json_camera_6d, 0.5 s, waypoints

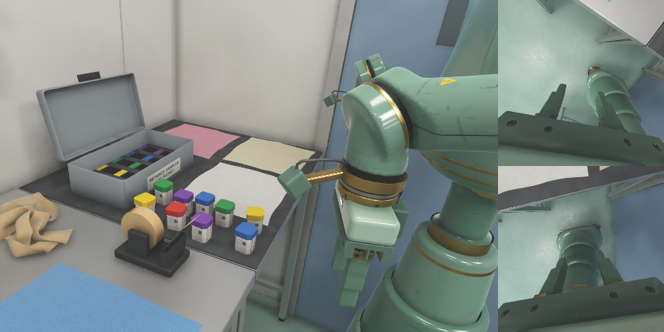R 261 -20 866, -8 90 42, 35 -37 86, 49. L 118 138 425, -8 90 43, 12 -41 90, 51. Base. Camera 455, 9 -90 -42
{"right": {"position": [0.261, -0.020, 0.866], "rotation": [-0.934, -0.218, 0.283, 0.347, -0.366, 0.863], "gripper": 0.049}, "left": {"position": [0.118, 0.138, 0.425], "rotation": [-0.989, -0.126, 0.071, 0.118, -0.415, 0.902], "gripper": 0.051}, "base": [0.000, 0.000, 0.000]}

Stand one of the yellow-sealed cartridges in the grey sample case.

{"right": {"position": [0.261, -0.019, 0.866], "rotation": [-0.934, -0.218, 0.283, 0.347, -0.365, 0.864], "gripper": 0.049}, "left": {"position": [0.118, 0.138, 0.425], "rotation": [-0.989, -0.127, 0.071, 0.118, -0.415, 0.902], "gripper": 0.051}, "base": [0.000, 0.000, -0.286]}
